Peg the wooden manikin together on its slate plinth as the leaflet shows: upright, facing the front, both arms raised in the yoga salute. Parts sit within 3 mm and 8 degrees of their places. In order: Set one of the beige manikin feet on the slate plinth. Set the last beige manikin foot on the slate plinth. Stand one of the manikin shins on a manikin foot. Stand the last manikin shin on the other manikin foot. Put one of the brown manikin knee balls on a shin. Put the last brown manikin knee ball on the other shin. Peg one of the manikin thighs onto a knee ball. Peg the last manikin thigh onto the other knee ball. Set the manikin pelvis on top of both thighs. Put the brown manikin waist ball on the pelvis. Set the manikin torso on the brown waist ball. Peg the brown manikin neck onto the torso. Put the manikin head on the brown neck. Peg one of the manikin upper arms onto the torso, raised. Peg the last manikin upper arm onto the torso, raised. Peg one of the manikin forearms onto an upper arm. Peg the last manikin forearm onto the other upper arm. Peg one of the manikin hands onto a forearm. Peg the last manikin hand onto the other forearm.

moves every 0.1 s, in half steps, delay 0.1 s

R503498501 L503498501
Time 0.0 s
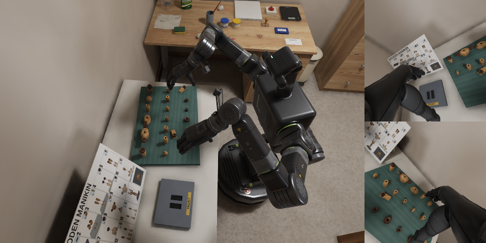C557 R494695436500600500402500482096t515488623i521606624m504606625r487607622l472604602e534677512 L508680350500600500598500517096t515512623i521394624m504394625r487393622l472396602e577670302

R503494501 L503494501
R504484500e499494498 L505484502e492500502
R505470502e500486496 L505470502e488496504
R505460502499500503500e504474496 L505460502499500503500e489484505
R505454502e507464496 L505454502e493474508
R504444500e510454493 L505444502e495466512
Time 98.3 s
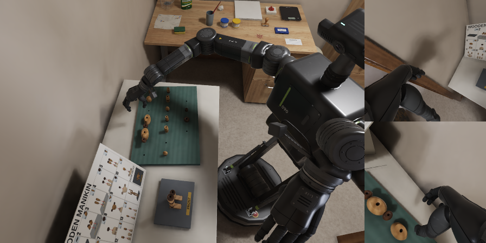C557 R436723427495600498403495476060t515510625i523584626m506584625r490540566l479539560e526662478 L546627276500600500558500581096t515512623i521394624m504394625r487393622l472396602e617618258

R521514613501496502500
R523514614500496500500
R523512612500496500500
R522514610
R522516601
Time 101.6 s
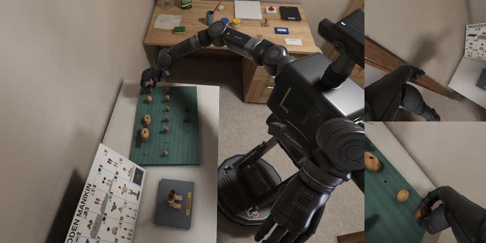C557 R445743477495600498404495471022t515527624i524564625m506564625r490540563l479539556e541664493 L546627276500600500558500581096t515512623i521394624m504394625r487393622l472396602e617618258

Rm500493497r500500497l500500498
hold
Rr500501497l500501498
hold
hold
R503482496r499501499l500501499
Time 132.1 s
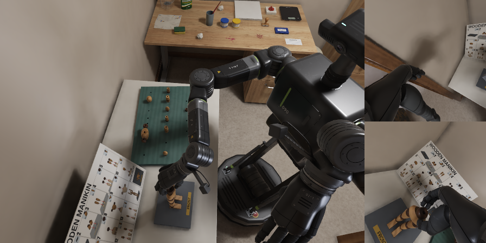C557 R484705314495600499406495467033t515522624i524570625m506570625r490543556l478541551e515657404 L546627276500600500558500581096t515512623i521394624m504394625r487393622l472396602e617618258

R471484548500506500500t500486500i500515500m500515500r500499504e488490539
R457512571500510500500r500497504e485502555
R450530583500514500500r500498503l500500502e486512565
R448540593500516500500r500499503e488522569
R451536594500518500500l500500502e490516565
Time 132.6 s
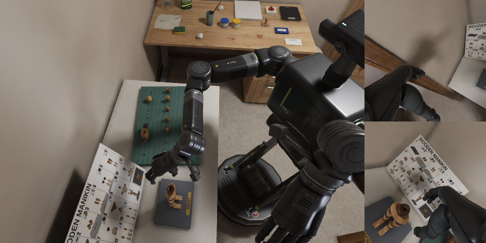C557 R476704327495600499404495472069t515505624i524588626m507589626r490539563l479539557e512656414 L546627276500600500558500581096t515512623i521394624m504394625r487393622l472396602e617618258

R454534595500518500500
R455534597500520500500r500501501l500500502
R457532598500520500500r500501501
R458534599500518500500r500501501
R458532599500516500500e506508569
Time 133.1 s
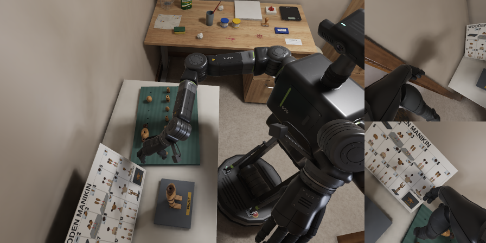C557 R463713351495600500401495489070t514504624i524589626m507589625r490540565l478539559e510661431 L546627276500600500558500581096t515512623i521394624m504394625r487393622l472396602e617618258

R461532600500512500500
R461532600500508500500
R464534598500504500500
R465534600e517508565
R467536599e518504563
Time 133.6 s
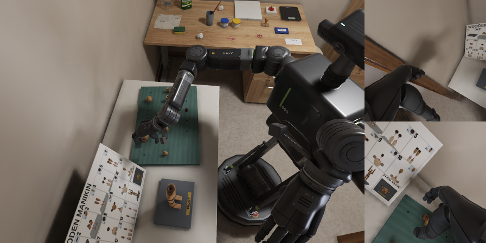C557 R453722376495600500400495498070t514504624i524589626m507589625r490540566l478539560e513664449 L546627276500600500558500581096t515512623i521394624m504394625r487393622l472396602e617618258

R471536589
R476540577
R482532554
R491526531
R497514513
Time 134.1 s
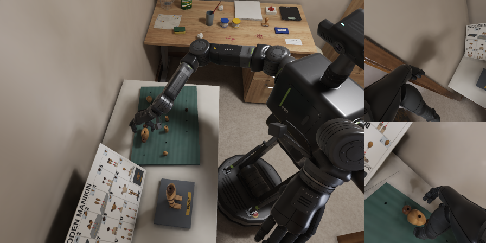C557 R446732397495600500400495498070t514504624i524589626m507589625r490540566l478539560e517666461 L546627276500600500558500581096t515512623i521394624m504394625r487393622l472396602e617618258

hold
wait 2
R502498499
hold
R502504499500502500500t501505500i500495500m500495500
R503514501
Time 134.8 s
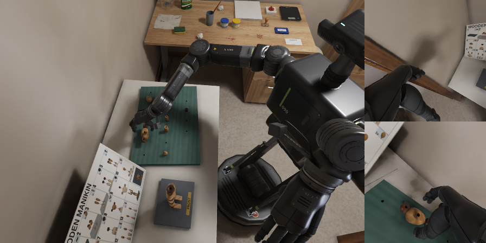C557 R445734398495600500400495498070t514504624i524589626m507589625r490540566l478539560e517667461 L546627276500600500558500581096t515512623i521394624m504394625r487393622l472396602e617618258

R502524499t500505500i500495500m500495500
R502530499499502503500t500504500i500495500m500495500
R502530499t500504500i500495500m500495500
R503528501t500504500i500495500m500495500
R502520499500500500500t500504500i500495500m500495500
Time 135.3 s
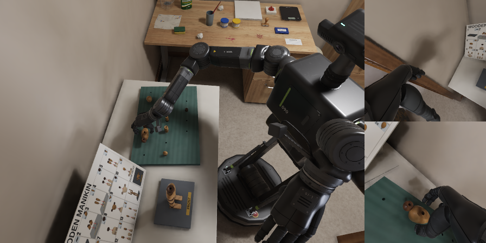C557 R445741398494600500400494500054t515511624i524580626m506581626r490540566l478539560e517670460 L546627276500600500558500581096t515512623i521394624m504394625r487393622l472396602e617618258

R503516501t500504500i500495500m500495500
R503508501t500504500i500495500m500494500
Rt500504500i500495500m500494500
R502498499t500504500i500494500m500494500
Rt500504500i500494500m500494500
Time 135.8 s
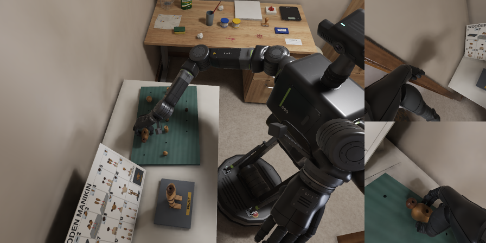C557 R445745398494600500400494500040t515517624i524572626m506572626r490540566l478539560e518672459 L546627276500600500558500581096t515512623i521394624m504394625r487393622l472396602e617618258

Rt500505500i500494500m500497500
Rt500504499i500498499m500498499
Rt501511498i499496499m500495498r500500498l501500498
Rt501517497i499493498m500492497r500500497
Rt501517496i499492498r500500497l501501497
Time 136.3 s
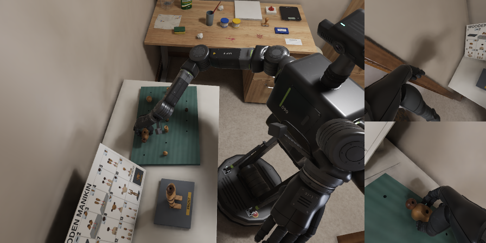C557 R445745398494600500400494500034t515520624i524569626m506569626r490540565l479539559e518672459 L546627276500600500558500581096t515512623i521394624m504394625r487393622l472396602e617618258

Rt501518496i499490497m499490496r500500497
Rr500500497l501500498
Rr500500497l500500498
Rm500490497r500500497l500500498
hold
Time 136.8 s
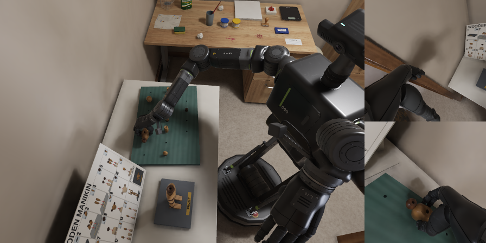C557 R445745398494600500400494500032t515521624i524568625m506568625r490540561l479540555e518672459 L546627276500600500558500581096t515512623i521394624m504394625r487393622l472396602e617618258

R502496499i499491498r500501497l500501498
hold
hold
R502482499t502518496r499501499l500501498e498486501
R504464498
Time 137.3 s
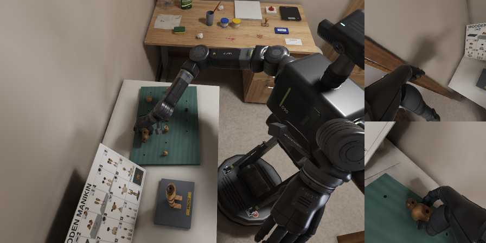C557 R445745398494600500400494500033t515521624i524568625m507568625r490541557l479541552e517672459 L546627276500600500558500581096t515512623i521394624m504394625r487393622l472396602e617618258

R504444489
R506436477500502500500r500502499
R508430449500502500500
R515438423502504499500
R519444403500504500500e477482431
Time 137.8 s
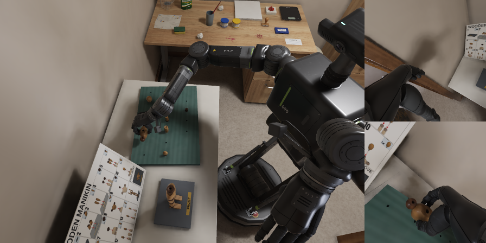C557 R446731391494600500400494501033t515521624i524568625m507568625r490543556l478542551e516667458 L546627276500600500558500581096t515512623i521394624m504394625r487393622l472396602e617618258

R522448402500506500500e478480426
R528448403500506500500e482480424
R534448407500506500500e486484424
R537444410500506500500e490482422
R544446413e494480425
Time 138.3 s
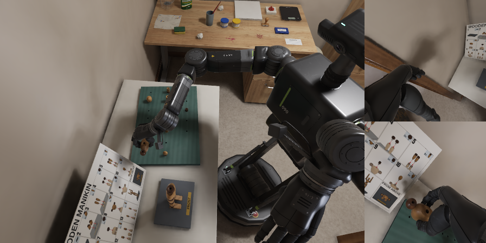C557 R452718366494600500400494506033t515521624i524568625m507568625r490543556l478542551e511662440 L546627276500600500558500581096t515512623i521394624m504394625r487393622l472396602e617618258

R545444415500504500500e497478423
R548446418500506500500e501478421
R550444417e504478419
R552446420500504500500e509476424
R554442419e513472424
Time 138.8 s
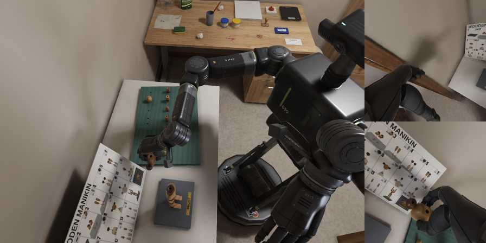C557 R464704344494600501401494510033t515521624i524568625m507568625r490543556l478542551e511657421 L546627276500600500558500582096t515512623i521394624m504394625r487393622l472396602e617618258

R554444421500502500500e518470419
R554444421e523474421
R554448424e528474421 Le500502500
R551454427e531472428
R546466436
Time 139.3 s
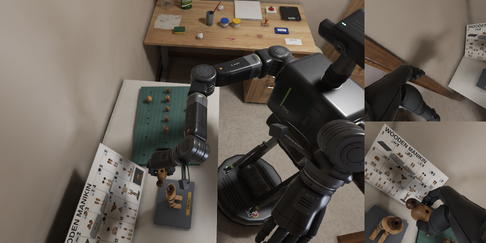C557 R477691323495600501401495511033t515521624i524568625m507568625r490543556l478542551e516650401 L546627276500600500558500581096t515512623i521394624m504394625r487393622l472396602e617617258

R536484455
R524498472
R511506490
hold
hold
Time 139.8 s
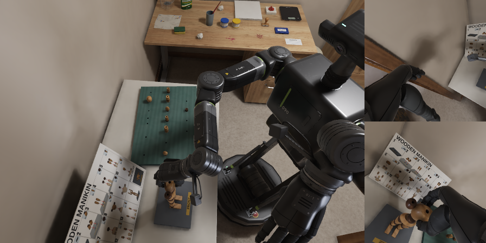C557 R484689314495600501401494512033t515521624i524568625m507568625r490543556l478542551e521648390 L546627276500600500558500581096t515512623i521394624m504394625r487393622l472396602e617618258

hold
hold
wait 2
R500498504
hold
hold
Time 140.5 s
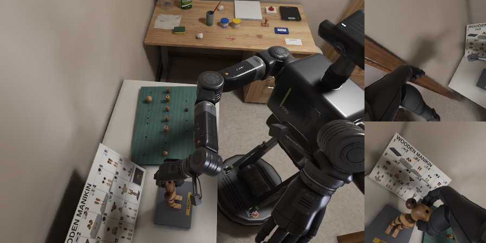C557 R484689314494600501401494511033t515521624i524568625m507568625r490543556l478542551e521648390 L546627276500600500558500581096t515512623i521394624m504394625r487393622l472396602e617618258

hold
R501504506498502501500
R501510506
R499514507
R498510505500502500500
R500512504
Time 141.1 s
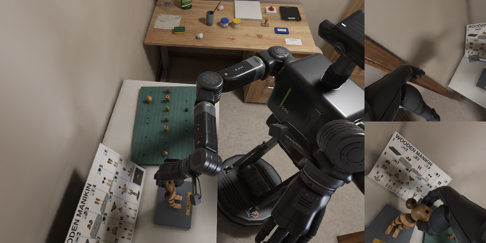C557 R484691315494600500401494512033t515521624i524568625m507568625r490543556l478542551e520649391 L546627276500600500558500581096t515512623i521394624m504394625r487393622l472396602e617618258

R501510502
R502508504
hold
hold
hold
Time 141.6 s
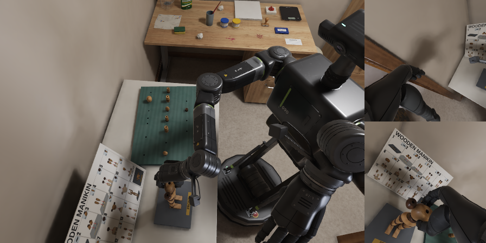C557 R483694315494600501401494513033t515521624i524568625m507568625r490543556l478542551e520651391 L546627276500600500558500581096t515512623i521394624m504394625r487393622l472396602e617618258

R501496502
hold
hold
hold
R502502504t502515497i498492498m500492498
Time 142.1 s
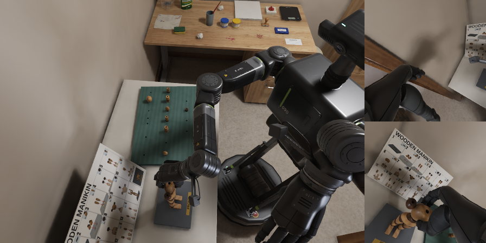C557 R483694315494600501401494513033t515521624i524568625m507568625r490543556l478542551e521651391 L546627276500600500558500581096t515512623i521394624m504394625r487393622l472396602e617618258

R502508504t501506499i499497499m500497499
R500508504t500499500i500501500m500501500
R502504504
R502500504t500499500i500502500m500502500
R502494504t500498500i500502500m500502500
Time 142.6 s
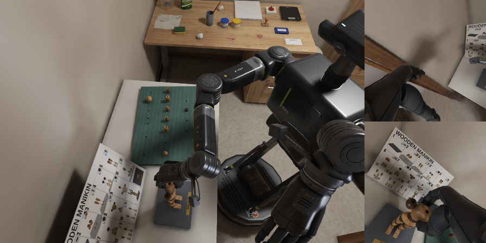C557 R483696315494600500401494513036t516519624i524569625m507570626r490543556l478542551e520652391 L546627276500600500558500581096t515512623i521394624m504394625r487393622l472396602e617618258

R502472504t500496500i500504500m500504500
R499452507t500497500i500504500m500504500r500499501l500500501
R490440525t499500500i500504500m500504500r500498504l500499504
R478444549t500502500i500502500r500499503l500499503
R463462579500504500500r500498506l501498505e472476568
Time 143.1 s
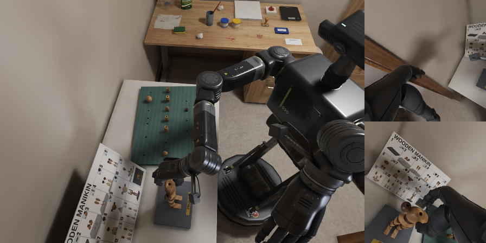C557 R483688316494600501401494513044t515516624i524575625m507575626r490542557l478541552e520648392 L546627276500600500558500581096t515512623i521394624m504394625r487393622l472396602e617618258

R455484601500508500500r500500504l500499503
R455504612500512500500t500501500r500500504l500500503
R464518612500516500500r500500502l500500502
R477532610500518500500r500500502
R483540609502522499500l501500501e488524587
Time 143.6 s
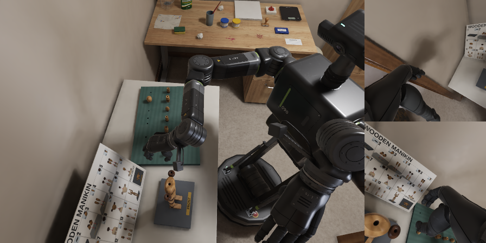C557 R473685340494600501402494521043t515518624i524575625m507576626r490541564l478540558e512647413 L546627276500600500558500581096t515512623i521394624m504394625r487393622l472396602e617618258

R489548608501524497500r500499501l501500501e491524581
R493552606499526498500r500499501e496528576
R496556607499526498500e499528574
R498556604500528500500
R503558604502528499500
